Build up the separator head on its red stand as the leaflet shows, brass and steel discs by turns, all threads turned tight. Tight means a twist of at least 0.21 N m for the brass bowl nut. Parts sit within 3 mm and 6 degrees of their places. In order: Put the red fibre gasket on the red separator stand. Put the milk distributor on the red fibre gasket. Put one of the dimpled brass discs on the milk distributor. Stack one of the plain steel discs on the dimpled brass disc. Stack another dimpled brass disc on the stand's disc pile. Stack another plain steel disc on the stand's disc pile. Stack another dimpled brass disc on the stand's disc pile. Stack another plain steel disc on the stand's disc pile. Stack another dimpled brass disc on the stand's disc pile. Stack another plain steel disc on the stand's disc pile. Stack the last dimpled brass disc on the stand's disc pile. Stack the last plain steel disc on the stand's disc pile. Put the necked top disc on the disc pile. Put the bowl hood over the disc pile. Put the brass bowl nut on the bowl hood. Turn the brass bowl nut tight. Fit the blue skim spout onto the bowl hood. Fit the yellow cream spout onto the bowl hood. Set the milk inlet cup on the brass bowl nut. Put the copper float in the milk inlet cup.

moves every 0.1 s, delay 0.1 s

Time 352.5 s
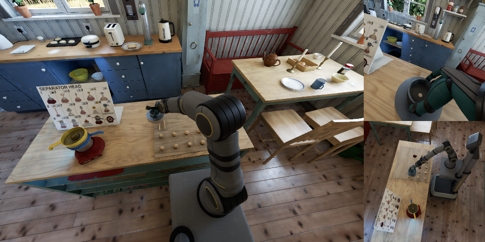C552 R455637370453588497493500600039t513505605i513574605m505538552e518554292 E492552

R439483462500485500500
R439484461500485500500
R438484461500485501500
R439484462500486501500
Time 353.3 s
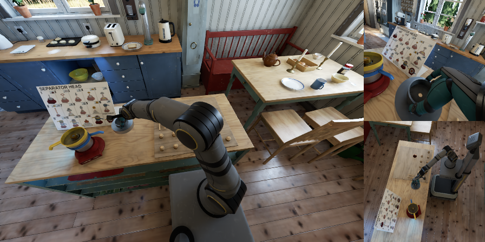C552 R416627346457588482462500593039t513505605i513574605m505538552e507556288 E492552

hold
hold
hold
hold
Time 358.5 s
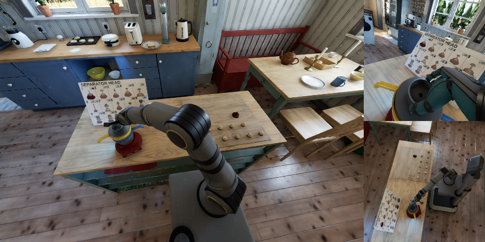C552 R412632344457588481459500591038t513505605i513574605m505538552e502556291 E492552

Rt500507500i500492500
Rt499500500i500499500
Rt500499500i500501500
Rt500499500i500502500
Rt500498500i500502500
Rt500498500i500503500
Rt500492500i500507500m500499504
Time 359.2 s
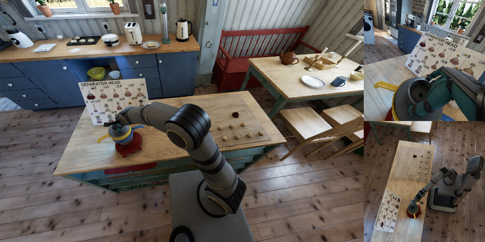C552 R412632344457588481459500591043t513502605i512577605m505538552e502556291 E492552

R501500500t500493500i500507500m500500505
Rm500500505
Rm500500505
Rm500500504
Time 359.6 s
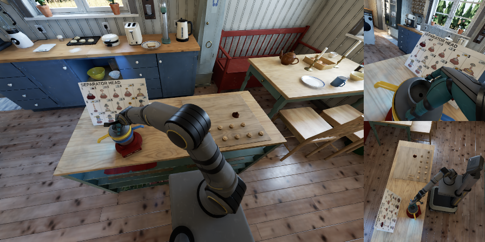C552 R412632344457588481459500591054t513494605i512585605m505537558e502556291 E492552

Rm500499504
hold
Rm500500501
R502495501
R502489501
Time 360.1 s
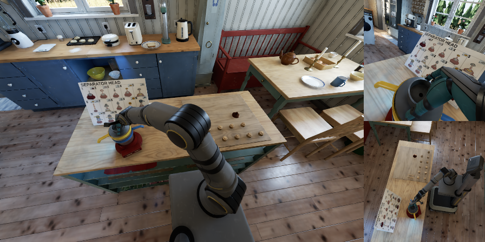C552 R412632344457588481459500591054t513494605i512585605m505536562e502556291 E492552

R506484502500501500500
R514485504500502499500
R527489508500503498500
R543494513500504497500
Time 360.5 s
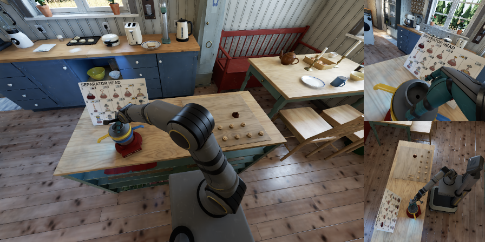C552 R414628345457589481460500592054t513494605i512585605m505537562e504555290 E492552

R555498517501504496500
R563501519501505496500
R567504519501505495500
R568507519500505495500
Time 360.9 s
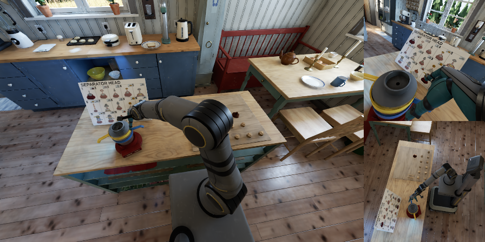C552 R431628350460590484465501594054t513494605i512585605m505537562e512550288 E492552

R569508519500505495500
R568509520500506495500
R568510520500506495500
R568510520500506494500
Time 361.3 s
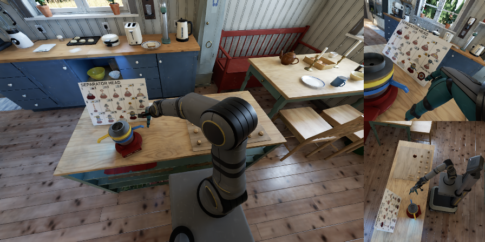C552 R453631356464592487471502596054t513494605i512585605m505537562e522547287 E492552

R569511520500505494500
R569511520501505495500
R568512520501505495500
R568512520501506495500
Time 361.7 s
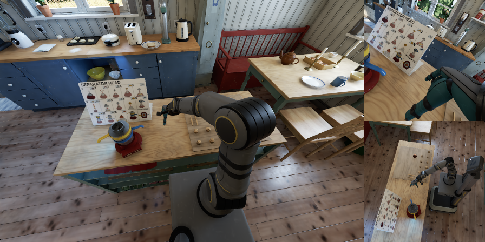C552 R475634363468594490477503597054t513494605i512585605m505537562e529546286 E492552

R568512520500506495500
R568512520500506495500
R568513520500506495500
R567513519501505495500
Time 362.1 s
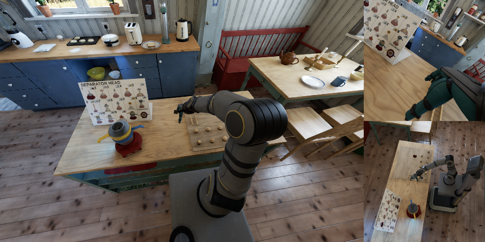C552 R497638369473596492483503599054t513494605i512585605m505537562e535546287 E492552

R567513519501505494500
R568513519501506494500
R568513520500506495500
R568513520500506495500
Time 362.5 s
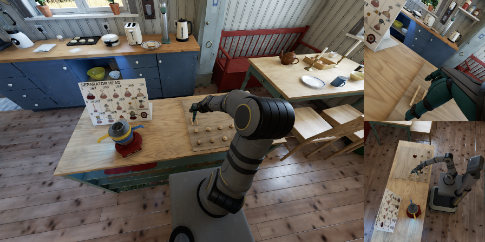C552 R518643375478597494489504599054t513494605i512585605m505537562e541548291 E492552

R567514520501506495500
R567514520501506495500
R567514519501506495500
R567514520501506495500
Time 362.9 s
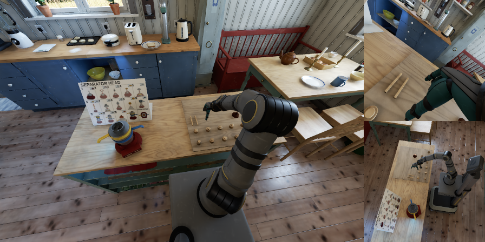C552 R540647382483598496496503600054t513494605i512585605m505537562e548552295 E492552

R567514519501506495500
R567514520501505494500
R567514519501505494500
R567514520501506494500
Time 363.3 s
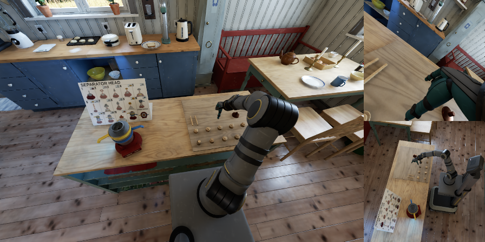C552 R562652388488599497502503600054t513494605i512585605m505537562e556557301 E492552

R566514519501506495500
R566514520501506495500
R566515519501506495500
R566515520501506495500
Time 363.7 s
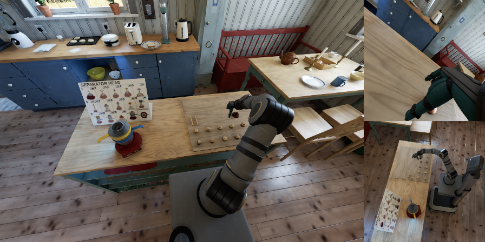C552 R584656394493600499509502600054t513494605i512585605m505537562e563566306 E492552

R562514518501505495500
R556512517501505495500
R542509512
R524505508
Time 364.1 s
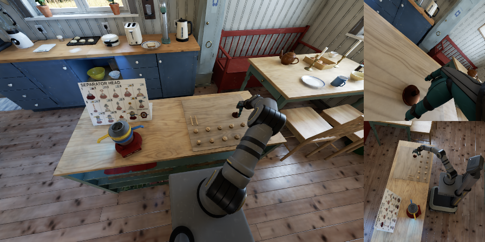C552 R604661400498600499514501599054t513494605i512585605m505537562e569578312 E492552

hold
R502500501
hold
hold
hold
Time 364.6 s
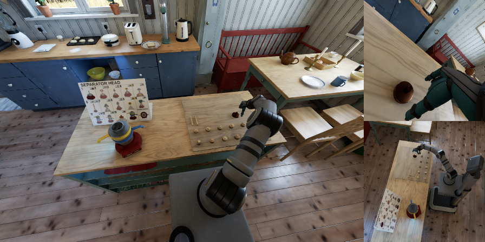C552 R608662401500600500516500599054t513494605i512585605m505537562e570583314 E492552

hold
R499500500
hold
hold
R499499500
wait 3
R494504502t500505500i500495500
R489509503t500510500i500490500
R486513503t500511500i500490500
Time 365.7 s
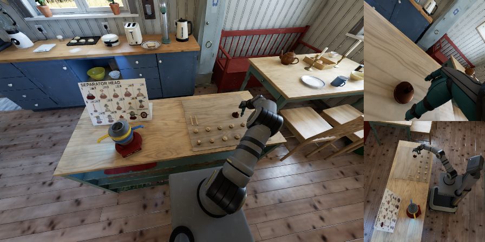C552 R607662401500600500516500599051t513496605i512583606m505537562e570582314 E492552

R488515503500500499500t500509500i500490500
R492516502t500509500i500489500
R495517501t500509500i500490500
R498513500t500508500i500490500
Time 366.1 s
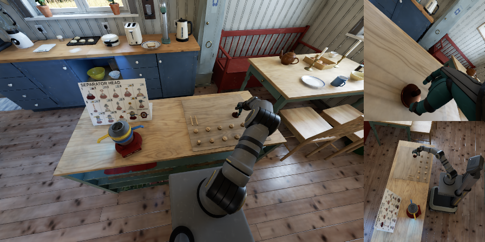C552 R603666402500600500516500599032t513508605i512569606m505537562e569583315 E492552

Rt500508500i500494500
Rt500500499i501495499
Rt500506498i501491498m500500499
Rt500503500i500499500m500500501
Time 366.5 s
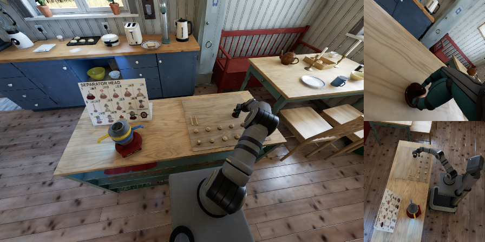C552 R603670402500600500516500599019t513517605i513560606m505537562e569585315 E492552

Rt500504500i500497500m500499500
Rm500500501
Rt500504500i500496500
Rt500504500
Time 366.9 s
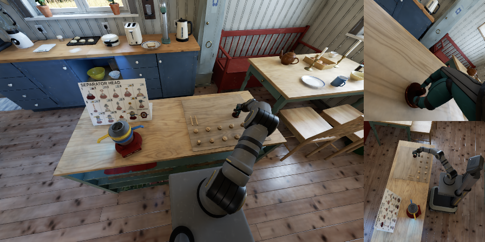C552 R603670402500600500516500599013t513520604i513555605m505536562e569585315 E492552

Rt500504500i500497500
Rt500504500i500496500
Rt499504500i500496500
Rt499504500i500496500
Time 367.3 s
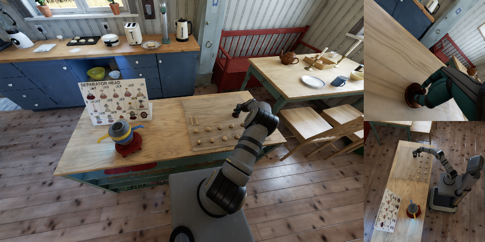C552 R603670402500600500516500599006t513525604i513551605m505537563e569585315 E492552

Rt499500500i500499500
Rt501504499i501496499m500500499
Rt501506498i501494498m500500497
hold
Rt501507498i501493498m500500497
Rm500500497
hold
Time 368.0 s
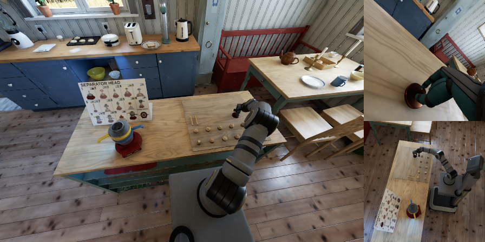C552 R603670402500600500516500599003t513527604i513549605m505537559e569585315 E492552

Rm500500497
hold
R500499500
R500494500m500500498
R500487500
R499480500
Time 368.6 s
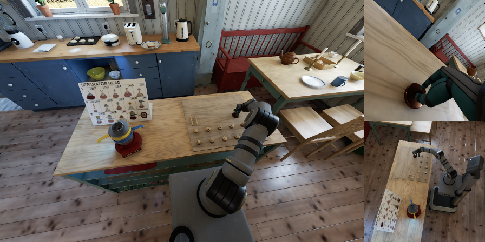C552 R603669402500600500516500599003t513527604i513549605m505537556e569585315 E492552

R499477500
R499482500
hold
hold
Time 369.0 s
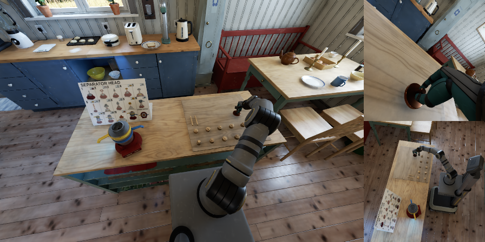C552 R603663402501600500516500599003t513527604i513549605m505537555e568581314 E492552

hold
hold
R493495500500499500500
R484490499500497500500
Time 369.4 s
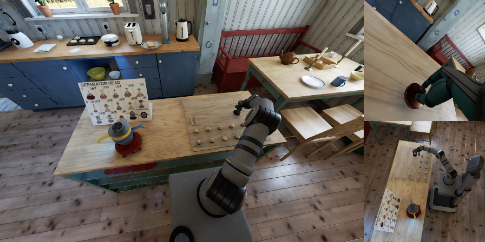C552 R603662402500600500516500599003t513527604i513549605m505537555e568581314 E492552

R467484498500495500500
R453482496500492500500
R441480494500490500500
R435480493500489500500
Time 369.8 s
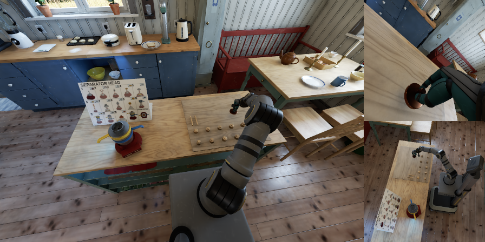C552 R592658402501600500510500600003t513527604i513549605m505537555e565575313 E492552

R432481492499489500500
R431482491499489501500
R431482490499488501500
R431482489500488501500
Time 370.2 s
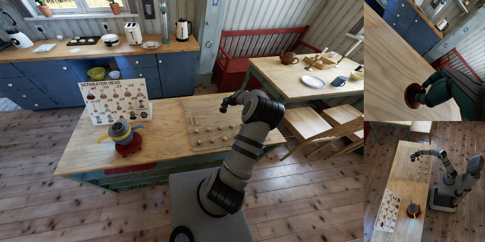C552 R571652399501600500498500600003t513527604i513549605m505537555e557565309 E492552

R432482488500488500500
R431483488500488500500
R432484487499489500500
R432484486499489500500
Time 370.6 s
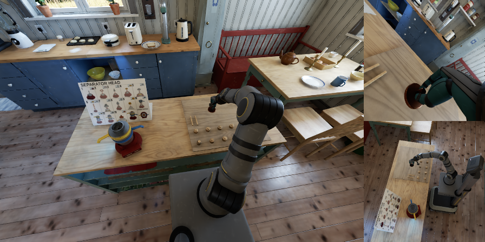C552 R548646395501600501484500599003t513527604i513549605m505537555e550558304 E492552

R432484485499489501500
R432484484500488501500
R433484484500488501500
R433484483500488500500
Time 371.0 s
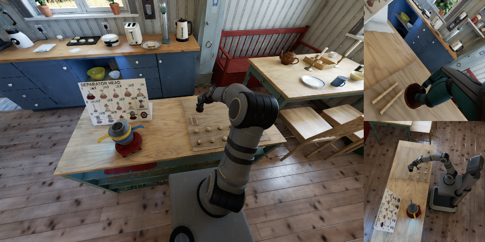C552 R526641391500600500472500596003t513527604i513549605m505537555e542553300 E492552

R433484482499489500500
R433484481499489500500
R433484480500489500500
R434484479500488500500
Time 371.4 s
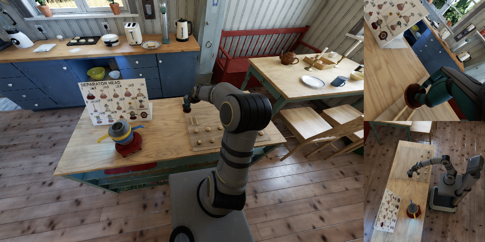C552 R505636385501600500460500592003t513527604i513549605m505537555e534550296 E492552

R434484479500488501500
R434484478500488501500
R435485477500489501500
R435484476500489500500
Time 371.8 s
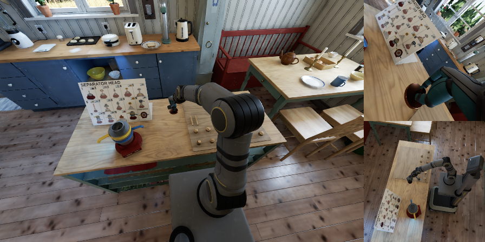C552 R483631378500600500448500586003t513527604i513549605m505537555e528549293 E492552

R435485475499489500500
R435485474499488500500
R436485474500488501500
R436484473500489501500
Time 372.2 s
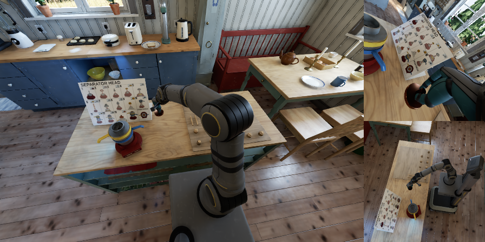C552 R462626370501600500438501578003t513527604i513549605m505537555e523549292 E492552

R437485472500489501500
R437485471500489500500
R437485470500488500500
R438485469500488501500
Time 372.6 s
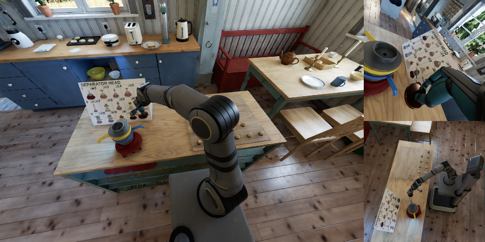C552 R441621361500600500429501570003t513527604i513549605m505537555e517551292 E492552

R438485469500488501500
R440486469500489501500
R445487471500490501500
R454489475500492500500
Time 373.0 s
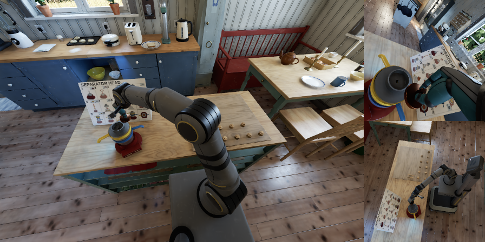C552 R423617352500600500421500561003t513527604i513549605m505537555e508555294 E492552

R470492483500494501500
hold
hold
hold
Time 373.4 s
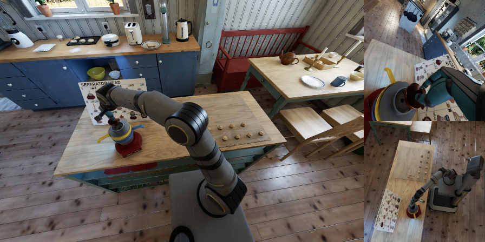C552 R411614345500600500416500555003t513527604i513549605m505537555e502558294 E492552

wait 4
R502499501
hold
hold
R502499500
hold
hold
R502504499
R503510498
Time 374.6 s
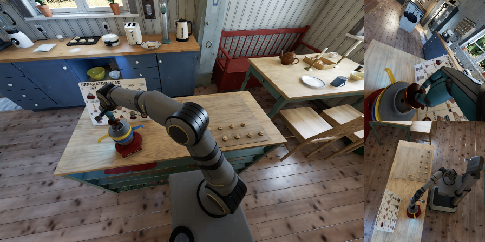C552 R411614345500600500416500555003t513527604i513549605m505537555e502558294 E492552

R503519498
R502523499500500499500
R501518500
R501510500
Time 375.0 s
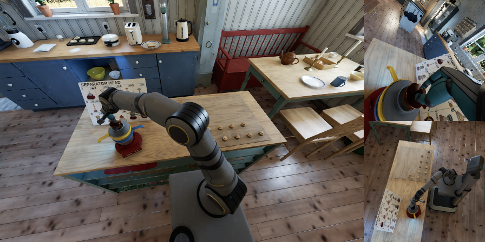C552 R412619345500600500416500555003t513527604i513549605m505537555e502558294 E492552

hold
hold
hold
hold
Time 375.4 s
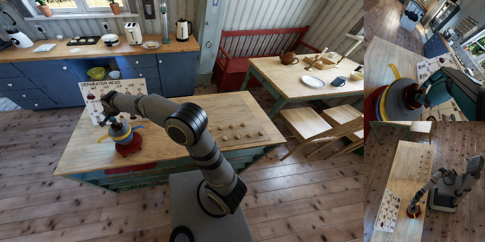C552 R412622345500600500416501555003t513527604i513549605m505537555e502559295 E492552

R501502501
R501505501
R501507501
R500507501
R500507500
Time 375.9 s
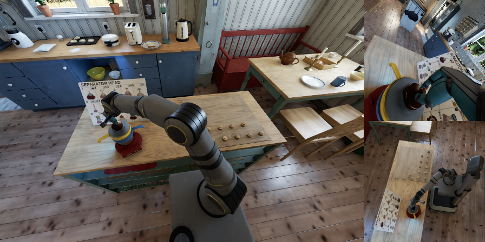C552 R412624345501600500416501555003t513527604i513549605m505537555e502559295 E492552

R500508500
R501509500
R501509501
R501508501
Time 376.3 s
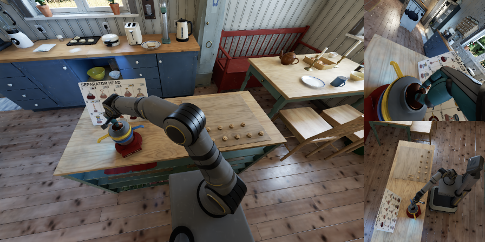C552 R411626345501600500416501555003t513527604i513549605m505537555e501560295 E492552

R501507500t502506499
R501505500
hold
hold
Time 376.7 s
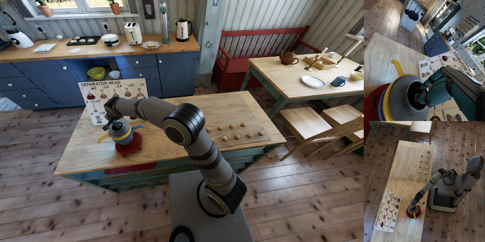C552 R411629345501600500416501555004t514527605i513549605m505537555e500560296 E492552

hold
R501499500
hold
R502499500
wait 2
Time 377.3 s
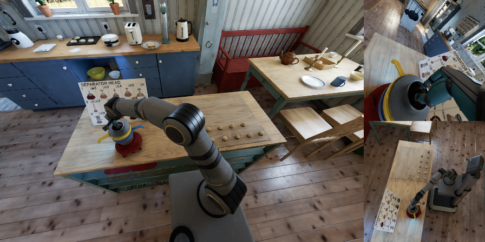C552 R411629345501600500416501555003t514527605i513548605m505537555e500560296 E492552

hold
Rt500505498i501495498
Rt500502500i500498500
Rt500499500i500501500
Rt500499500i500501500
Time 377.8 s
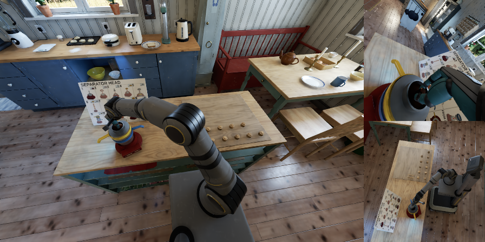C552 R412629345501600500416501555006t514525605i513550606m505537554e501560296 E492552

Rt500498500i500502500
Rt500498500i499503500
Rt500496500i499506500m500500501
Rt499498500m500501503
Rm500500504
hold
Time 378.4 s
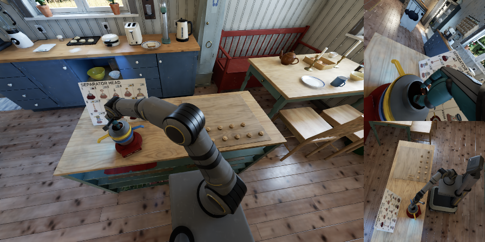C552 R412629345501600500416501555011t514522605i513555606m505537556e501560296 E492552

Rm500501503
Rm500500502
R501498500m500500502
R501492500
R501485500m500500502
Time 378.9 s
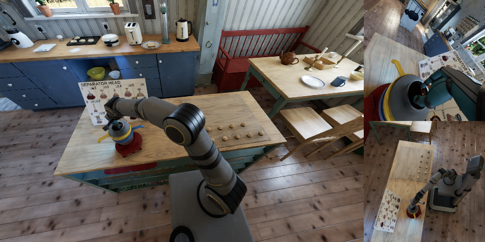C552 R412629345501600500416501555012t513522605i513556606m506537560e501560296 E492552

R501477501
R501475501
R501480501
R501488500
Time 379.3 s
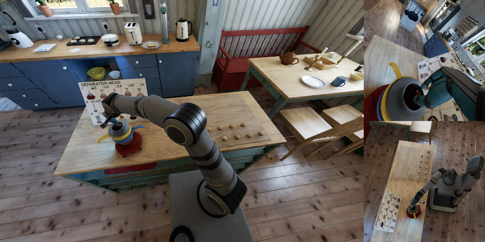C552 R412623345500600500416500555012t513522605i513556606m506537562e501559295 E492552

hold
hold
hold
R503490501t499499500i500502500
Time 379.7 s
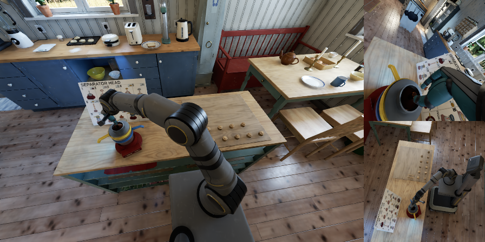C552 R411620344501600500416501555012t513522605i513556606m506537562e502559294 E492552

R506481500t499493500i500507500
R512474499t499487500i500512500
R518475498t500483500i500516500
R526479497t500482500i500517500
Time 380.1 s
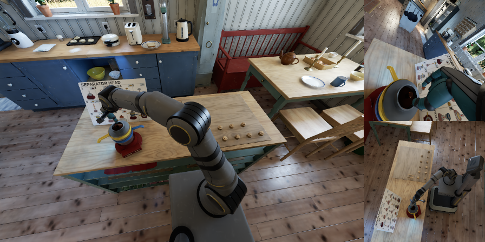C552 R413615344500600500416500555025t512513605i513566606m506537562e503557294 E492552

R534482496t500484500i500515500
R543483495t500485498i500514498
R549484494i500509498
R546485494
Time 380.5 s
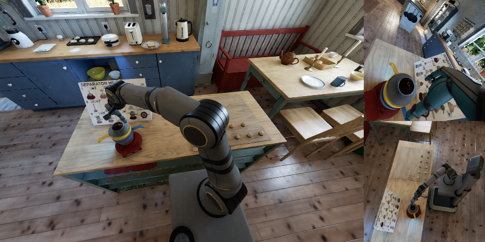C552 R424609343500600500416500555056t512493604i512586605m506537562e511551289 E492552

R539488495
R525492497
R513496499
hold
